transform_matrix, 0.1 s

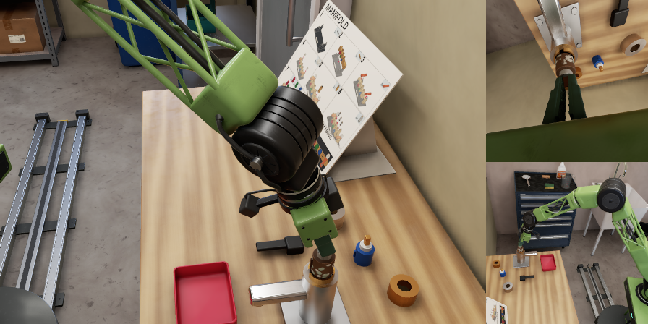R 963 -138 1047, 35 10 -93, -30 96 0, 8. Camera 908 -646 1616, -11 77 -63, 99 15 0
matrix: -0.890 -0.296 0.348 0.963 -0.277 0.955 0.104 -0.138 -0.363 -0.004 -0.932 1.047; gripper: 0.008

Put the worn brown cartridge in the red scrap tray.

matrix: -0.889 -0.294 0.351 0.963 -0.275 0.956 0.104 -0.138 -0.366 -0.004 -0.930 1.062; gripper: 0.000
